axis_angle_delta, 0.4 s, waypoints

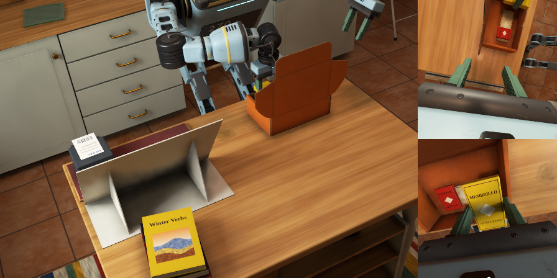R 517 -71 117, -1 -1 -100, 1 -100 1, 57. L 592 206 289, 0 -43 -90, -100 -1 0, 61. Base. Camera 1814 -822 1163, -71 28 -64, 43 90 -9

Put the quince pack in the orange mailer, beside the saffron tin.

right position: 0.1 3.4 0.0; rotation: 0.58 -0.21 -0.78 1.7; gripper: 4.8
left position: 0.0 0.0 0.0; rotation: 0.20 -0.45 0.87 0.4
base: 0.0 0.0 0.0
